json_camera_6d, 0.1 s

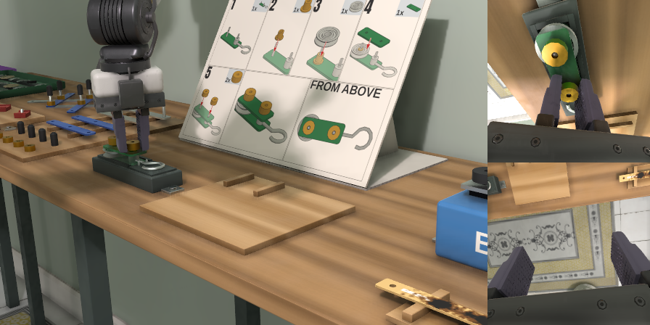R -85 -171 551, 31 79 53, 69 20 -70, 94. L -160 -31 978, 4 96 28, 96 -12 26, 20. Camera 291, -4 -96 -28
{"right": {"position": [-0.085, -0.171, 0.551], "rotation": [0.658, -0.584, 0.476, 0.686, 0.203, -0.699], "gripper": 0.094}, "left": {"position": [-0.160, -0.031, 0.978], "rotation": [-0.286, -0.253, 0.924, 0.957, -0.117, 0.264], "gripper": 0.020}}

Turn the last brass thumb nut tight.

{"right": {"position": [-0.085, -0.171, 0.550], "rotation": [0.658, -0.584, 0.476, 0.686, 0.203, -0.699], "gripper": 0.094}, "left": {"position": [-0.160, -0.031, 0.977], "rotation": [0.199, -0.279, 0.939, 0.979, 0.017, -0.203], "gripper": 0.012}}
